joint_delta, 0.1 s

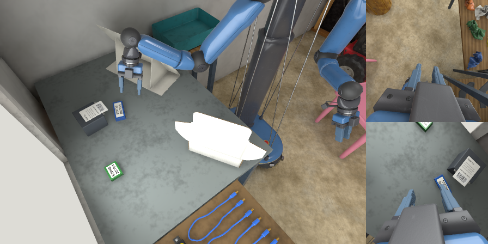R joints 79 30 96 16 -113 -69, 237 -736 1043, 30 -16 -94, -7 -99 14, 65. L joints -12 -15 125 -16 -85 32, 426 201 904, 45 18 -88, 36 -93 -1, 30. Torso joints 725. Base. Camera 906 -526 1720, -58 2 -81, 3 100 0

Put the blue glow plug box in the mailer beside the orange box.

R520604342458499371500 L500500500499500500500 B500500500
